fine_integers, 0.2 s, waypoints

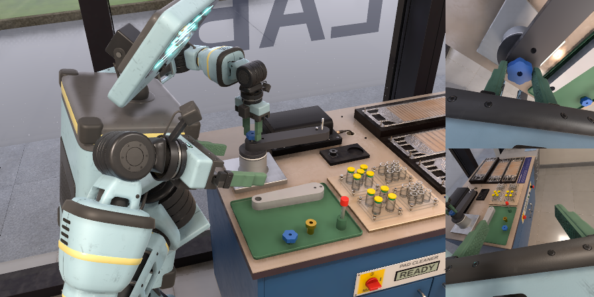R 136 -364 449, 90 10 -42, 13 -99 4, 110. L 438 158 159, 0 0 -100, 27 -96 0, 41. Base. Camera -124 -922 860, 33 78 -52, 91 -42 -5
13554,-36447,44909,-26099,-2015,-16664,11000,43761,15848,15887,-31114,-4215,54,4115,0,0,0

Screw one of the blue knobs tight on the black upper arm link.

13560,-36480,44917,-26088,-2010,-16695,11000,43863,15829,16101,-31186,3573,46,3118,-11,22,-1
